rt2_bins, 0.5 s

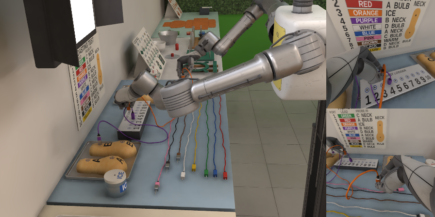R 497 -446 153, 10 57 -82, 98 -18 0, 2, tips 16 38 134, 17 63 135, 7 49 68, -11 46 60. L 721 -151 129, -1 -57 -82, -100 1 0, 1, tips 17 -39 134, 17 -63 136, 7 -48 67, -12 -47 60. Base. Camera 359 1365 801, 12 -90 -41, -99 -11 -5

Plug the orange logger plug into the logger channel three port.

0 127 129 128 128 128 128 255 128 128 128 128 128 128 128 128 128 128 128 128 128 129 129 128 128 128 255 128 129 128 128 128 128 128 128 128 128 128 128 128 128 128
